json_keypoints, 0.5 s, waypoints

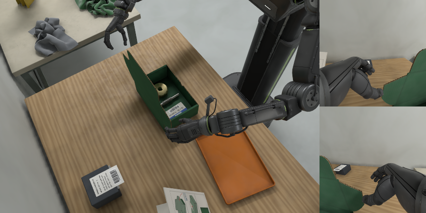R 649 -220 1024, 15 70 -70, 99 -12 9, 46, tips 12 10 105, 17 69 105, 3 68 105, -11 69 102, -23 71 91. L 652 222 1023, 14 -70 -70, -99 -10 -9, 46, tips 13 -10 105, 17 -69 105, 4 -69 105, -11 -69 102, -23 -71 92. Base. Camera 864 566 1872, -21 -45 -87, -85 52 -6
{"right": {"points": [631.4, -303.8, 1108.4, 616.5, -216.2, 1021.3, 681.9, -224.1, 1027.2], "thumb": [12.4, 10.1, 104.6], "index": [17.2, 69.0, 105.4], "middle": [3.1, 68.4, 105.2], "ring": [-10.6, 69.2, 102.1], "little": [-23.2, 70.7, 91.5]}, "left": {"points": [636.1, 306.2, 1107.4, 619.6, 218.9, 1020.3, 685.0, 225.7, 1026.1], "thumb": [12.8, -10.2, 104.5], "index": [17.3, -68.9, 105.2], "middle": [3.7, -68.8, 104.9], "ring": [-10.7, -68.8, 102.0], "little": [-23.2, -70.6, 92.1]}, "base": [0.0, 0.0, 0.000]}

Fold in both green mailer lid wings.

{"right": {"points": [630.6, -286.0, 1092.4, 620.8, -198.9, 1005.8, 676.0, -205.6, 1010.7], "thumb": [12.4, 15.1, 104.6], "index": [17.2, 64.0, 105.4], "middle": [3.1, 63.4, 105.1], "ring": [-10.6, 64.2, 102.1], "little": [-23.2, 64.7, 91.5]}, "left": {"points": [634.7, 289.6, 1090.9, 623.4, 202.8, 1004.3, 678.5, 208.5, 1009.1], "thumb": [12.8, -15.2, 104.5], "index": [17.3, -63.9, 105.2], "middle": [3.7, -63.8, 104.9], "ring": [-10.7, -63.8, 102.0], "little": [-23.2, -67.6, 92.1]}, "base": [-0.1, 0.0, 0.000]}
